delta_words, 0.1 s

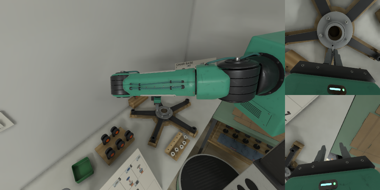R 597 685 834, 0 100 0, 99 0 -17, 47. L 76 737 715, 0 100 0, -10 0 -99, 10. Base. Camera 852, -3 65 76, 100 5 0

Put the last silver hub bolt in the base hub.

R right 0 tipaway 0 L right 2 down 3 away 1 close 9 B500500500
